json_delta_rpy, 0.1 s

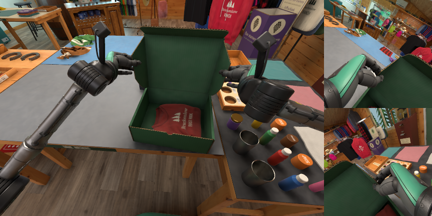R 543 -159 259, 77 47 -42, 52 -85 0, 3, tips 17 36 124, 21 57 127, 4 53 125, -12 48 121, -28 50 109. L 577 149 262, 67 -61 -42, -68 -73 -1, 3, tips 18 -37 124, 22 -56 125, 7 -54 126, -12 -48 120, -27 -49 108. Base. Head 6 40. Camera 134 9 504, 68 7 -73, 10 -100 -1

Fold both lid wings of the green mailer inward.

{"right": {"position": {"x": 0.0, "y": -4.7, "z": 0.5}, "rotation": {"roll": -0.3, "pitch": -0.2, "yaw": 2.7}, "grip": 0.07, "thumb": {"thumb_x": 0.0, "thumb_y": -1.3, "thumb_z": 0.1}, "index": {"index_x": 0.0, "index_y": 1.6, "index_z": 0.1}, "little": {"little_x": 0.0, "little_y": 1.7, "little_z": 0.0}}, "left": {"position": {"x": 1.6, "y": 4.1, "z": 0.4}, "rotation": {"roll": 0.2, "pitch": 0.1, "yaw": -2.6}, "grip": 0.07, "thumb": {"thumb_x": -0.8, "thumb_y": 1.2, "thumb_z": -1.1}, "index": {"index_x": -0.3, "index_y": -2.3, "index_z": -0.7}, "ring": {"ring_x": 0.0, "ring_y": -1.8, "ring_z": -0.1}, "little": {"little_x": 0.0, "little_y": -1.7, "little_z": 0.0}}}
